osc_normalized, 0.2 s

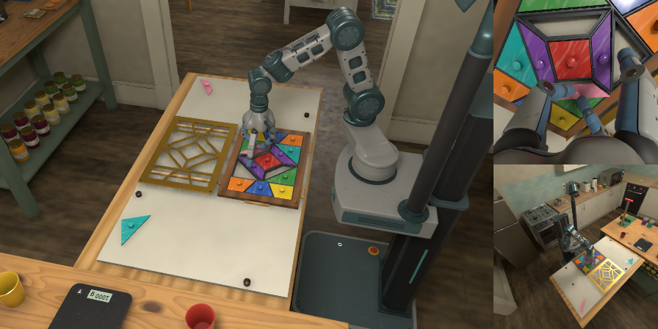R 451 -39 910, 0 0 -100, 99 -10 0, 11, tips 0 -16 157, 99 0 155, 0 15 157, -100 0 155. Base. Camera 242 1056 1894, 16 -70 -70, -98 -22 0

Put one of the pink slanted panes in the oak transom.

[-0.004, 0.001, -0.003, 0.000, 0.000, 0.000, 1.00, 0.000, 0.000, 0.000, -0.009, 0.000, 0.007, 0.000, 0.000, 0.000, 0.007, 0.000, 0.004, 0.000, 0.000, 0.000]
